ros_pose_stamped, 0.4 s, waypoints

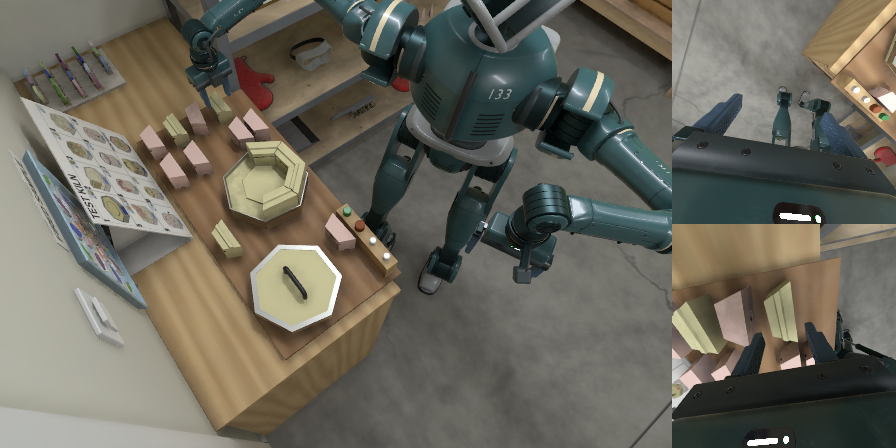R 194 -650 906, 0 1 -100, -93 36 1, 56. L 380 201 1075, 0 0 -100, 0 -100 0, 110. Base. Camera 831 69 1872, -41 -21 -89, -48 88 2
right_pose: {position: {x: 0.1942, y: -0.6496, z: 0.9056}, orientation: {x: -0.568, y: 0.823, z: 0.007, w: 0.003}}
right_gripper: {position: 0.0564}
left_pose: {position: {x: 0.3798, y: 0.2008, z: 1.0752}, orientation: {x: -1.000, y: 0.000, z: 0.000, w: 0.000}}
left_gripper: {position: 0.1100}
base: {forward: 0.0000, left: 0.0000, turn_left: 0.000}

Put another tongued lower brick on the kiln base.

right_pose: {position: {x: 0.1892, y: -0.6614, z: 0.8996}, orientation: {x: -0.546, y: 0.838, z: 0.003, w: -0.001}}
left_pose: {position: {x: 0.3804, y: 0.2005, z: 1.0751}, orientation: {x: -1.000, y: 0.000, z: 0.000, w: 0.000}}
base: {forward: -0.0005, left: 0.0004, turn_left: 0.000}
